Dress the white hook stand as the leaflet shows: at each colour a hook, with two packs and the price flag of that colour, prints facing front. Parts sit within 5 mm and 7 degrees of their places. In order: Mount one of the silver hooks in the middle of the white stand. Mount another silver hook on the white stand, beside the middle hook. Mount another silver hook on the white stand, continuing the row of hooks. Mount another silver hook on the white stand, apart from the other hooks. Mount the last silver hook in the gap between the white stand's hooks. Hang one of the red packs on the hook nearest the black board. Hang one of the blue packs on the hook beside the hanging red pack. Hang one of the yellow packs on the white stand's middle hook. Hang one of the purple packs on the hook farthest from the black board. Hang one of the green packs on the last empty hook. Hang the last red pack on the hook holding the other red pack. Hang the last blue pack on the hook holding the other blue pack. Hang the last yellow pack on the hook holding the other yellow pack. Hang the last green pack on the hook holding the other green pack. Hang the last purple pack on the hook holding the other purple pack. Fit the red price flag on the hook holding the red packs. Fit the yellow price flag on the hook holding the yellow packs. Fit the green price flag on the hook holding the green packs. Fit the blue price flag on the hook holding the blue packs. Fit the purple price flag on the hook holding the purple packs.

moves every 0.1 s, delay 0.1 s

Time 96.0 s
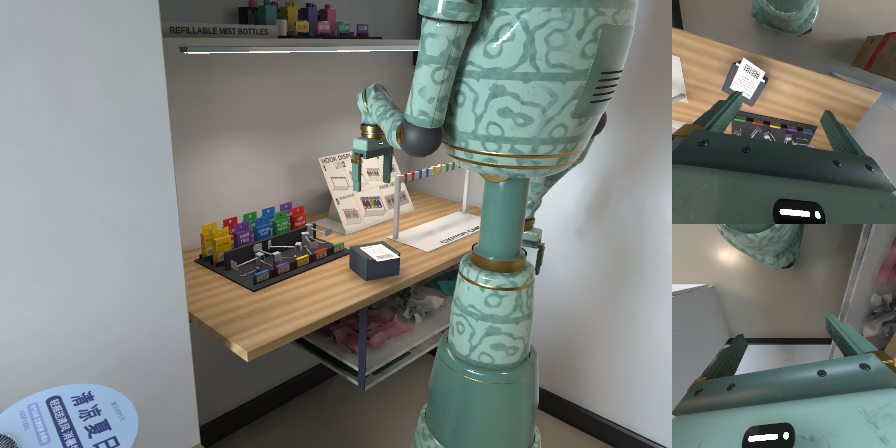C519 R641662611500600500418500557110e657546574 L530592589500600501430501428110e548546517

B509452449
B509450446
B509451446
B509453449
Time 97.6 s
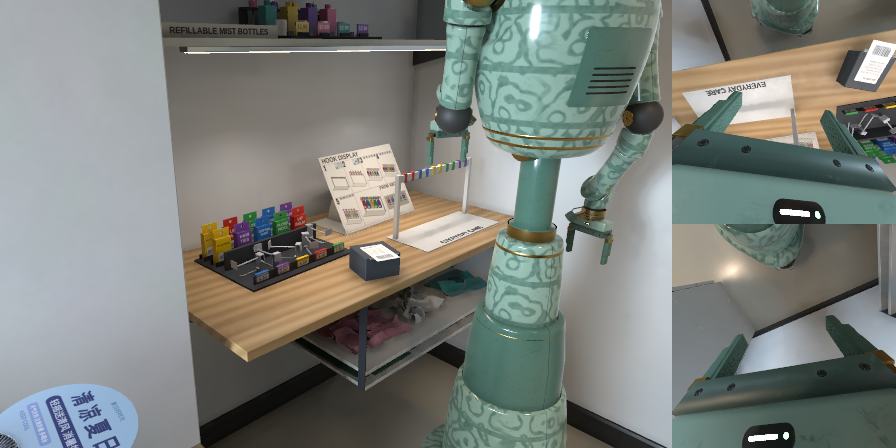C519 R705662635500600500450500587110e703546594 L595592664500600501406500466110e580546588

B530454441
B529455443
B526460449
B522466457
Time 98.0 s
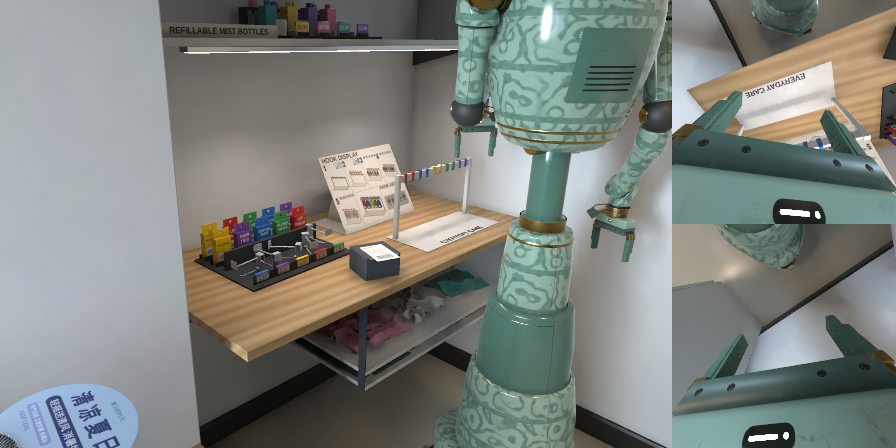C519 R727662641500600500466500594110e718546601 L623592688500600500402500482110e595546617

B517475468
B511484480
hold
hold
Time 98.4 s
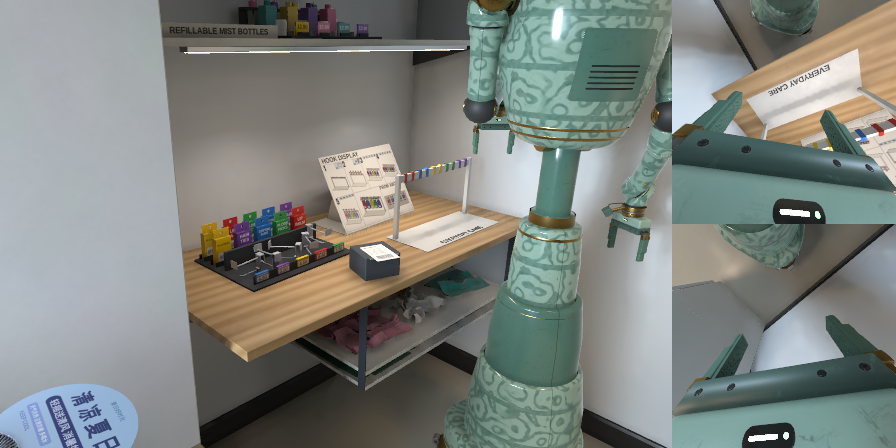C519 R738662643499600500473500596110e727546604 L639592698500600500400500490110e607546632

hold
hold
hold
hold
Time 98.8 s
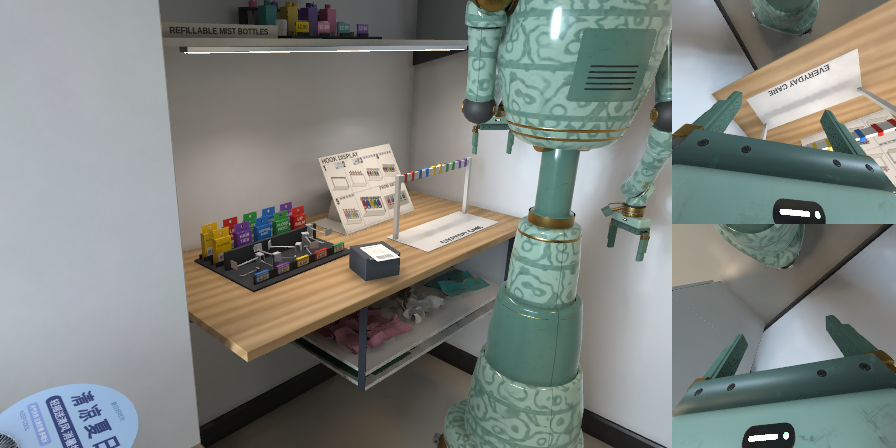C519 R737662642500600500473500596110e728546604 L638592697500600501400500490110e607546632

hold
hold
Le495500502
Le480498510
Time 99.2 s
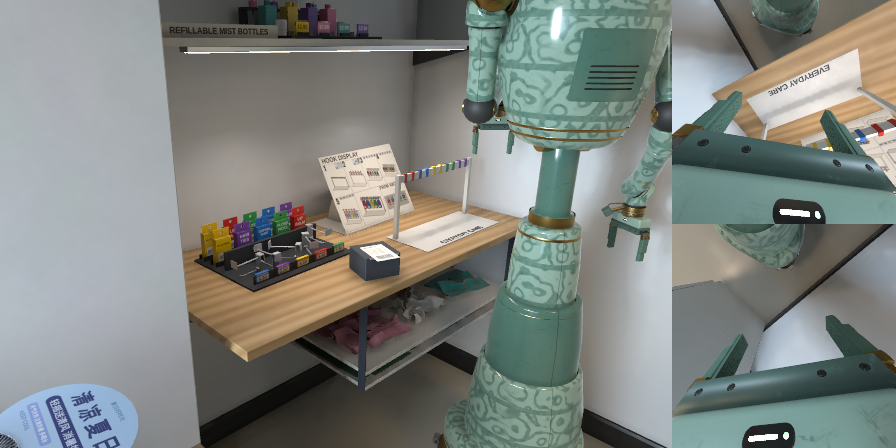C519 R737662642500600500473500596110e728546604 L638592697500600501400500490110e607546632

Le466494519
Le461490524
Le462487527
Le464483529
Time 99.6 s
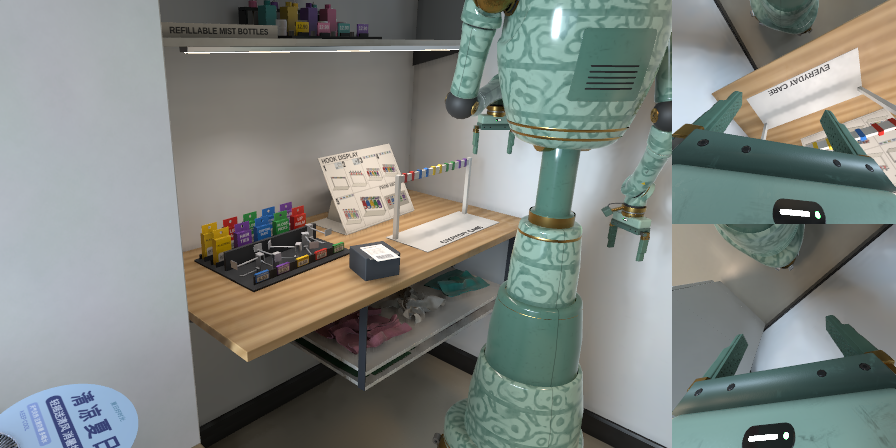C519 R737662643500600500473500596110e727546604 L639592697500600501400500490110e595544639

Le468479530
Le472475531
Le475473531
L499500500e479471531
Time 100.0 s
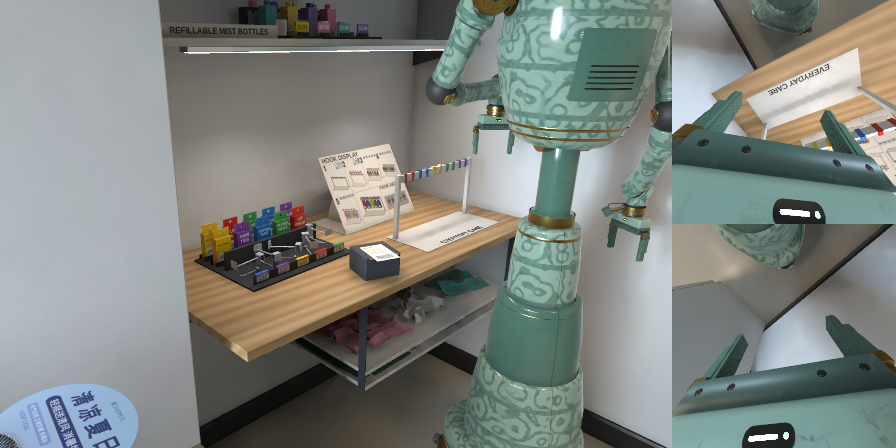C519 R737662642500600500473500596110e727546604 L639592697500600501400500490110e582535651

Le484469531
Le488467530
Le493466529
Le497465528
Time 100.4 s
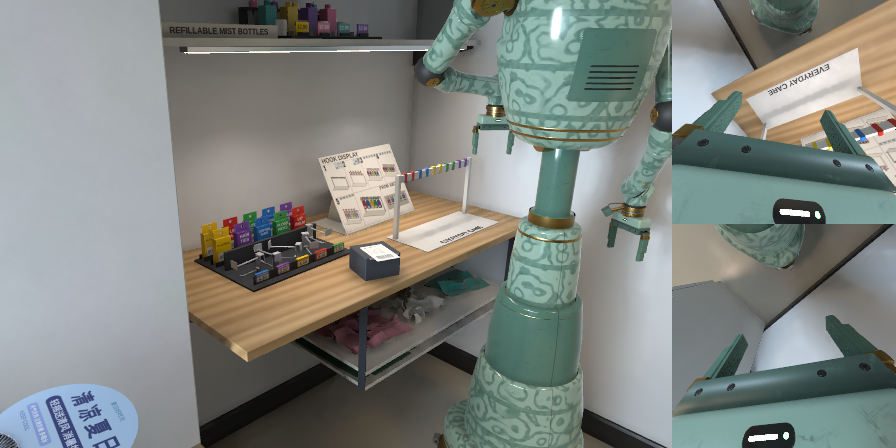C519 R737662642500600500473500596110e727546604 L639592697500600501400500490110e575523664

L499499501e500469524
Le500482514
hold
hold
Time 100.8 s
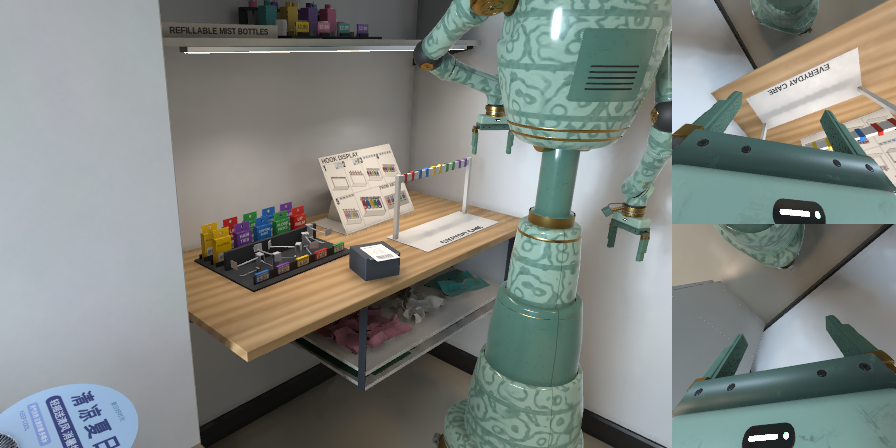C519 R738662643500600500473500596110e727546604 L638592698500600501400500490110e575511673

hold
hold
hold
R500501500
R500502500
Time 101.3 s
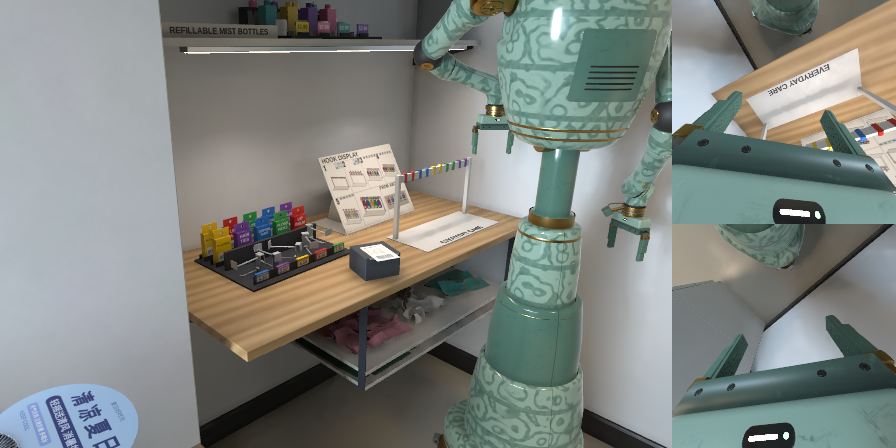C519 R737662642500600500473500596110e727546603 L638592697500600501400500490110e575511674

R500503500e498504501 Le499501501
R500505500e497506499 L500499499
R500506499e498507499
R500507499e499507499 Le498504502
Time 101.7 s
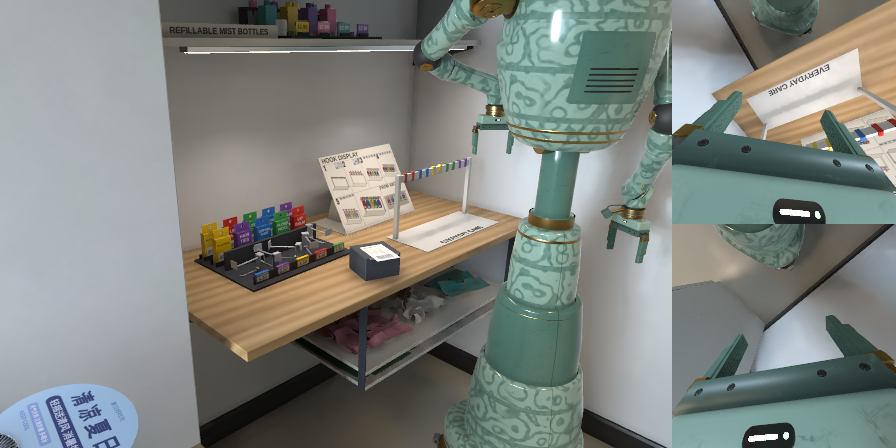C519 R737663643500600500473500596110e727548604 L639592697500600501400500491110e574512674

R500508500e498509500 Le498504502
R500509500e498510500 Le498505502
R500510500e499511500 Le498505503
R500512500e499512500 Le497505503
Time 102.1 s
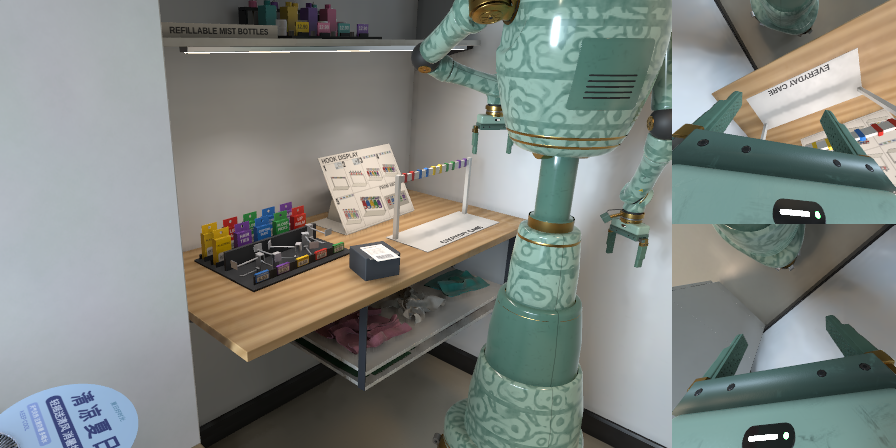C519 R737667642500600500473500596110e726551604 L639592697500600501400500491110e573513675

R500513500e498513500 Le497506503
R500513500e498514500 L500499500e497506503
R500514500e499515500 Le497506504
R500516500e499516500 Le497507504
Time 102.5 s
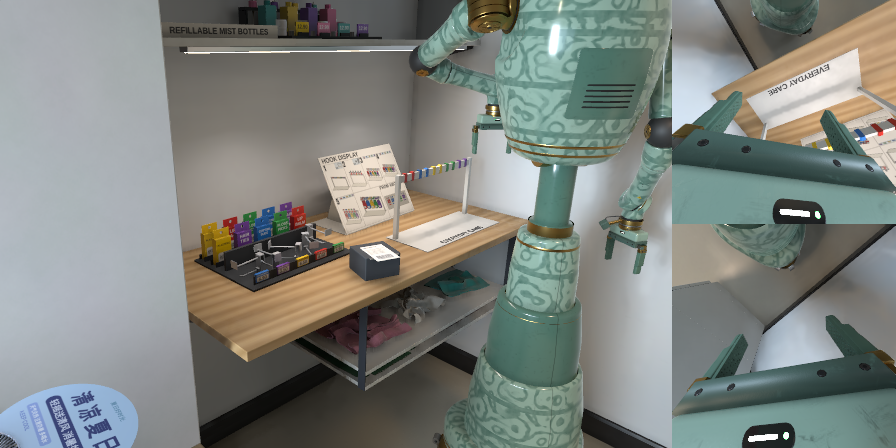C519 R737673643500600500473500596110e726557604 L638592697500600501400500491110e572516676

R500517500e499517500 Le497507504
R500517500e498518500 Le497507504
R500518499e498519499 L500499501e498507505
R500519499e498520499 Le498508505
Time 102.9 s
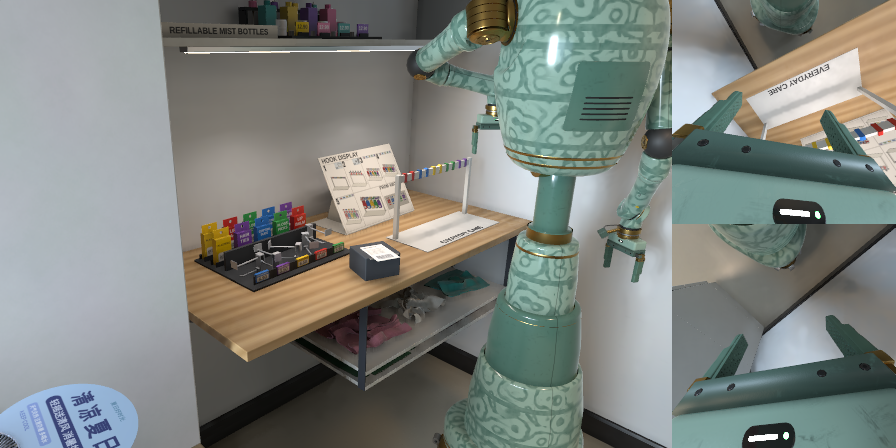C519 R737680643500600500473500596110e725564604 L638592697500600501400500491110e571519678

R500520500e499520500 Le498508505
R500520500e499521500 Le498508504
R500521500e499521500 Le498507505
R500521500e499521501 Le498507505
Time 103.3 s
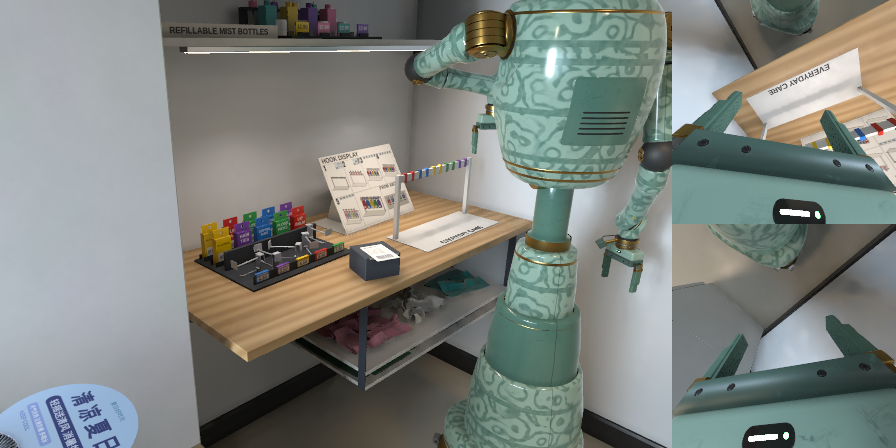C519 R737690642500600500473500596110e725573604 L638592697500600501400501491110e569522679

R500522500e499521502 L500500500e498507504
R500522500e499521503 Le498507504
R500523500e499521504 Le499507504
R500523500e500521504 Le499506504
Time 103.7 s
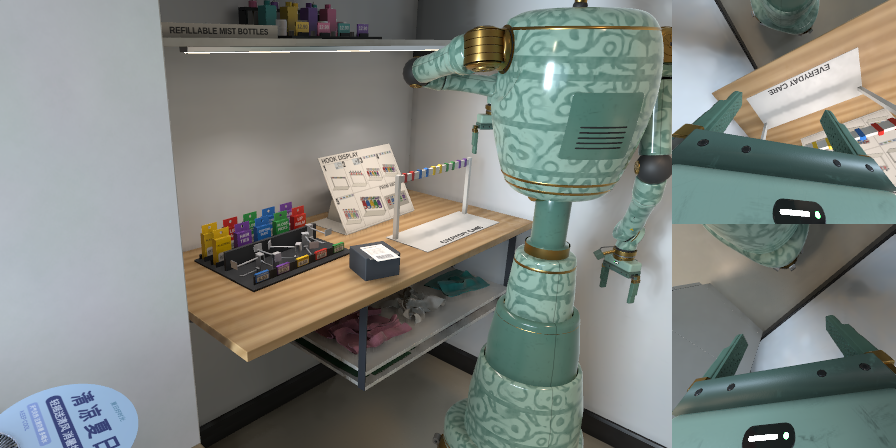C519 R737699642500600500473500596110e724582605 L638592697500600501400501491110e568525681

R500522500e500521503 Le499506504
R501521499e499520501 Le499506504
R500521499e499521501 Le499506504
R500520500e499521499 Le499506504
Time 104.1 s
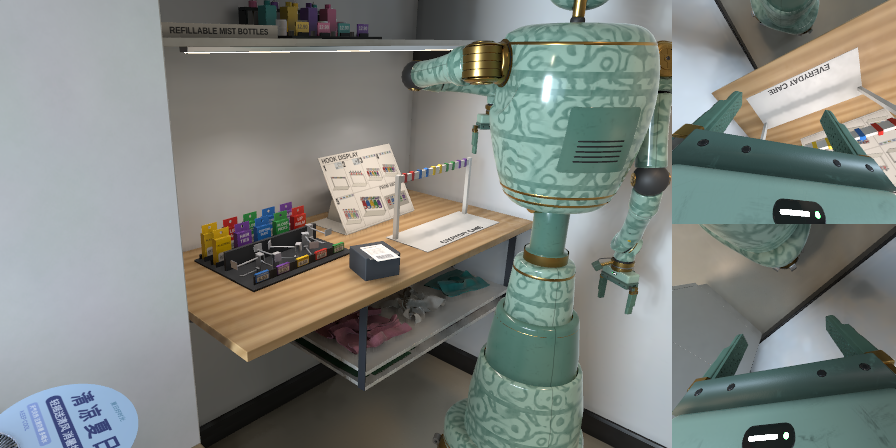C519 R738709642500600500473500596110e724591606 L638592697500600501400500491110e568528683

R500521500e499521500 Le499506504
R500521499e499521500 Le499506503
R500520500e499521500 Le500506503
R500520500e499521500 L500500500e500506503
